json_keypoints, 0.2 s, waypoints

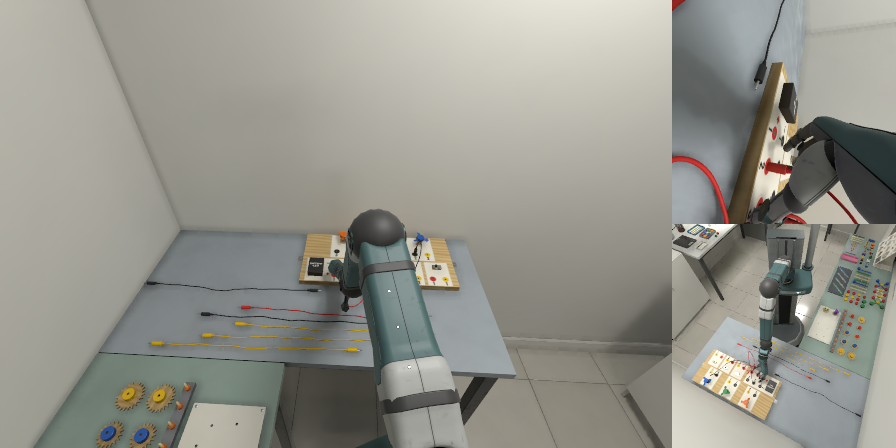R 700 -173 40, 37 -60 -71, 88 47 6, 59, tips 15 -7 123, 15 91 126, 6 43 74. Base. Camera 20 141 872, 72 -28 -63, -37 -93 0
{"arm": {"points": [655.6, -100.7, 125.1, 665.3, -191.8, 38.0, 735.1, -154.3, 42.7], "thumb": [14.7, -7.3, 123.4], "index": [15.1, 91.0, 125.6], "middle": [6.2, 43.2, 74.4]}, "base": [0.0, 0.0, 0.000]}

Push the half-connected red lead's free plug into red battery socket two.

{"arm": {"points": [648.7, -87.9, 153.7, 656.3, -172.8, 60.6, 726.1, -137.6, 67.2], "thumb": [15.6, -3.6, 124.0], "index": [15.2, 90.1, 125.6], "middle": [6.2, 43.3, 74.6]}}
